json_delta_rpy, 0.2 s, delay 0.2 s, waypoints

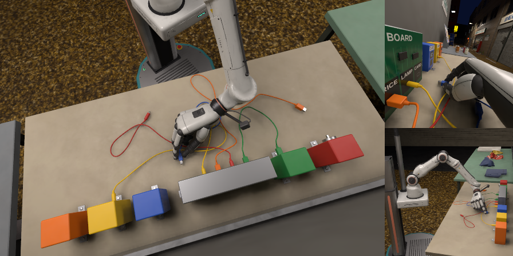R 668 -337 825, 28 -51 -81, -49 -80 34, 0, tips 35 76 169, 33 104 183, 9 62 106, -14 57 94, -30 55 85. Base. Camera 815 -380 1510, -29 16 -94, 60 80 -4

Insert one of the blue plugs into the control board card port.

{"arm": {"position": {"x": 0.0, "y": 0.0, "z": 24.0}, "rotation": {"roll": 9.4, "pitch": -4.5, "yaw": 0.4}, "thumb": {"thumb_x": -0.4, "thumb_y": 3.3, "thumb_z": -1.5}, "index": {"index_x": -0.6, "index_y": -10.5, "index_z": -1.4}, "middle": {"middle_x": 0.0, "middle_y": 0.2, "middle_z": -1.2}, "ring": {"ring_x": -0.1, "ring_y": 0.0, "ring_z": 0.2}, "little": {"little_x": 0.2, "little_y": 0.0, "little_z": -0.8}}, "base": {"forward": 0.0, "left": -0.1, "turn_left": 0.0}}
